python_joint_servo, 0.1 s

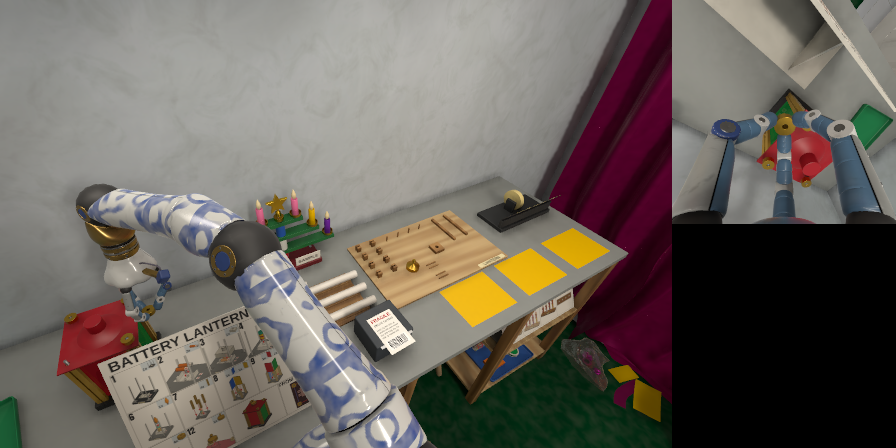R joints -11 59 39 49 -25 85 -63, 579 285 258, -15 5 -99, -19 98 8, 20, tips 0 -17 147, 16 10 147, -15 9 146. Torso joints 580. Base. Camera 16 113 857, 68 -34 -65, -45 -89 0
arm.servo_j([-0.191, 1.032, 0.675, 0.858, -0.440, 1.481, -1.097])
arm.gripper.move(0.020)
arm.move_thumb(0.000, -0.017, 0.147)
arm.move_index(0.016, 0.010, 0.147)
arm.move_middle(-0.015, 0.009, 0.146)
torso.move(0.580)
base.move(0.000, 0.000, 0.000)

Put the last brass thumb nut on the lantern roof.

arm.gripper.move(0.005)
arm.move_thumb(-0.001, -0.010, 0.144)
arm.move_index(0.007, 0.004, 0.142)
arm.move_middle(-0.007, 0.006, 0.143)
base.move(0.000, 0.036, 0.000)
